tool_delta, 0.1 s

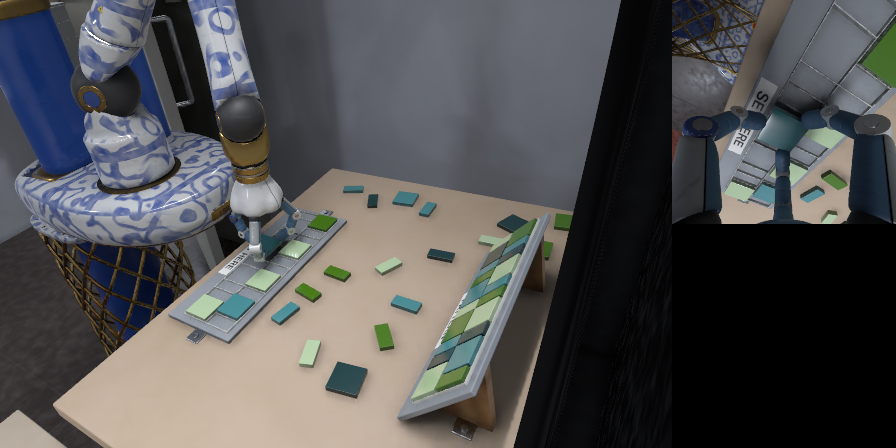R -188 499 701, -5 100 3, 85 6 -53, 45, tips 0 -30 136, 28 13 134, -28 14 134. Base. Camera 523, -6 55 83, 99 12 0

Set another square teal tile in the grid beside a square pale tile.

R500501501500499501485t500502500i491497497m509499497 B500500500
